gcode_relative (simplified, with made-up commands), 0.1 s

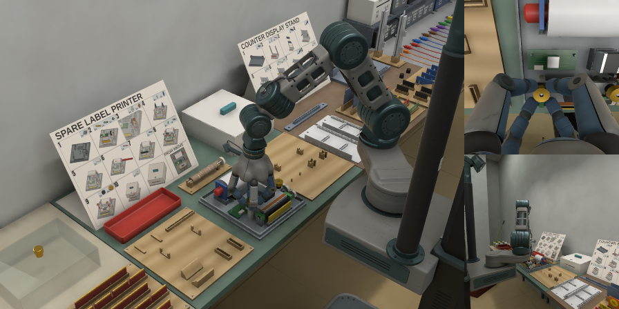R 386 187 74, 0 0 -100, -74 -67 0, 26, tips 0 -22 157, 23 0 157, 0 22 157, -22 0 157. Base. Camera -374 1217 1130, 51 -64 -58, -77 -64 2

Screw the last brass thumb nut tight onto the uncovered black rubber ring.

G91 G1 X0.0 Y0.1 Z-0.3 A0.0 B0.0 C-1.3 S19.3
M100 (thumb) 0.0 -1.3 0.1
M100 (index) -1.5 0.0 0.0
M100 (middle) 0.0 -1.3 0.0
M100 (ring) 1.8 0.0 0.0
